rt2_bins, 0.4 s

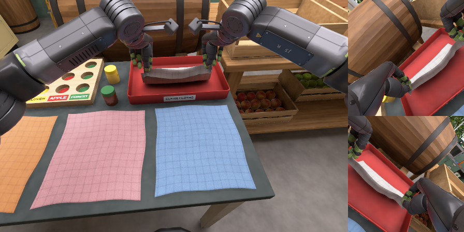R 652 -145 99, 0 0 -100, 99 16 0, 0, tips 15 43 122, 16 55 126, 4 54 124, -13 49 122, -27 50 109. L 648 55 99, 0 0 -100, -99 12 0, 0, tips 15 -38 125, 21 -51 126, 5 -49 125, -12 -47 121, -28 -48 109. Base. Head -3 42. Camera 155 -5 444, 63 -4 -78, -5 -100 1

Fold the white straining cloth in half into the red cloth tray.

0 130 128 161 128 128 128 255 128 128 128 128 128 128 128 128 128 128 128 128 128 128 128 129 128 161 128 128 128 255 128 128 128 128 128 128 128 128 128 128 128 128 128 128 128 128 128 128 128 128
